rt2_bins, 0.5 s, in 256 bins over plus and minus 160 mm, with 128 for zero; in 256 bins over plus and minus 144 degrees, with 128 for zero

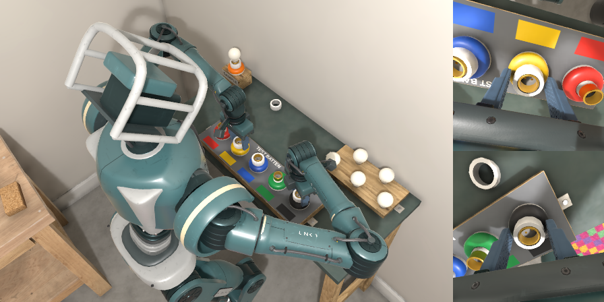R 349 -183 70, 0 0 -100, -31 -95 0, 50. L 348 93 72, 0 0 -100, -1 100 0, 50. Base. Camera -130 -609 1195, 30 50 -81, 76 -64 -11

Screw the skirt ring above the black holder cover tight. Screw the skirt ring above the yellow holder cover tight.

0 128 128 128 128 128 162 176 128 128 128 128 128 162 176 128 128 128
